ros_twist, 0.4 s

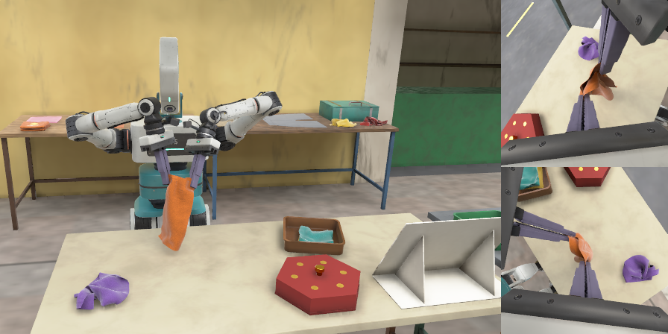R 500 -41 1080, 15 19 -97, 75 -66 -1, 2. L 510 47 1064, 47 -30 -83, -78 -59 -22, 2. Base. Camera 2008 -117 1606, -93 23 -30, 23 97 4

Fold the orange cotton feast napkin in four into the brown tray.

right_twist: {linear: {x: -0.046, y: -0.004, z: -0.010}, angular: {x: -0.01, y: -0.04, z: 0.62}}
right_gripper: {position: 0.000}
left_twist: {linear: {x: -0.055, y: 0.006, z: 0.004}, angular: {x: 0.18, y: 0.25, z: -0.54}}
left_gripper: {position: 0.004}
cmd_vel: {linear: {x: 0.000, y: 0.000}, angular: {z: 0.000}}
